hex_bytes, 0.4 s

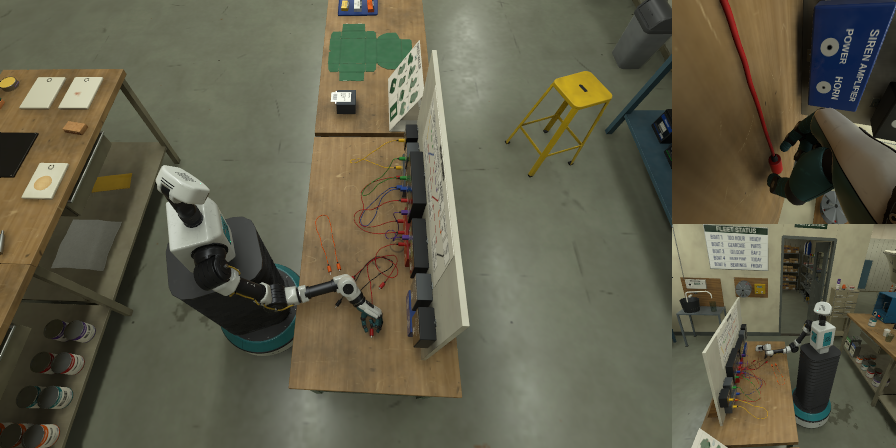R 76 1545 313, -3 64 -76, 100 0 -4, 19, tips 15 23 124, 15 71 125, 7 43 74, -10 40 66, -21 39 60. Base. Camera 1562, -4 88 47, 100 5 0

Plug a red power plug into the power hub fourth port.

82D7FB81C800800800CE7800800800800800800800800800800800800800800800800800800
